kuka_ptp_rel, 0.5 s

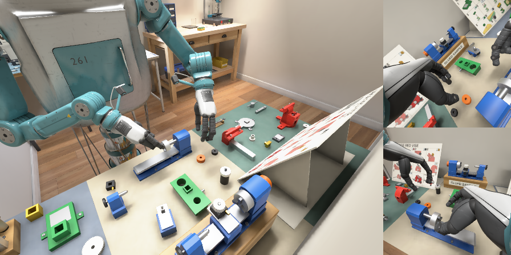R joints 7 12 -48 121 0 -62 66, 354 65 111, 0 64 -77, 100 1 0, 37, tips 15 11 124, 15 82 125, 6 44 74. L joints 13 36 -19 124 34 -73 22, 434 193 132, 2 -16 -99, -96 29 -6, 47, tips 15 -16 125, 24 -78 125, 7 -78 125. Torso joints 365. Base. Camera 790 -99 503, -65 46 -61, 60 80 -3

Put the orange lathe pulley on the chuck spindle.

R: GRIP(37.3)
L: PTP_REL {A1 1.74, A2 0.58, A3 -7.92, A4 -7.37, A5 -0.82, A6 5.48, A7 -12.87}
L: GRIP(47.0)
